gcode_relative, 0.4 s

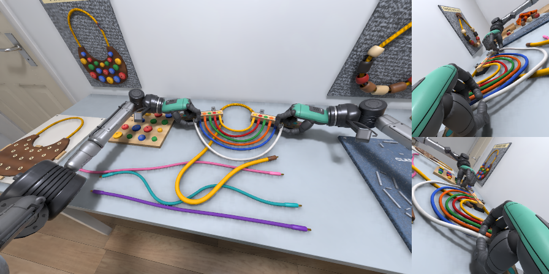R 642 -152 28, 9 56 -82, 26 78 56, 0, tips 17 38 105, 19 56 108, 6 45 63, -10 43 56, -22 41 51. L 647 146 27, 4 -58 -82, -23 79 -57, 0, tips 18 -36 109, 19 -54 108, 7 -45 63, -10 -43 56, -22 -42 51. Base. Head 10 27. Camera 217 16 380, 71 16 -69, 17 -98 -5

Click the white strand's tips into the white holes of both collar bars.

G4 P0
